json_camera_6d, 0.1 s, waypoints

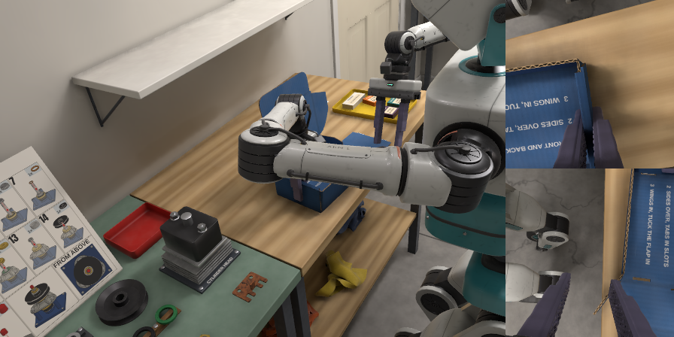R 370 -75 1202, -5 97 23, -71 -20 67, 50. L 127 68 1170, 15 81 56, -67 50 -55, 8. Base. Camera 761, -15 -82 -56
{"right": {"position": [0.370, -0.075, 1.202], "rotation": [-0.700, 0.131, -0.702, -0.712, -0.200, 0.673], "gripper": 0.050}, "left": {"position": [0.127, 0.068, 1.170], "rotation": [0.729, 0.293, -0.618, -0.668, 0.500, -0.551], "gripper": 0.008}, "base": [0.000, 0.000, 0.000]}

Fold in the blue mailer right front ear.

{"right": {"position": [0.393, -0.039, 1.202], "rotation": [-0.706, 0.179, -0.685, -0.708, -0.158, 0.689], "gripper": 0.050}, "left": {"position": [0.127, 0.071, 1.171], "rotation": [0.740, 0.278, -0.612, -0.655, 0.505, -0.563], "gripper": 0.005}, "base": [0.000, 0.000, 0.000]}
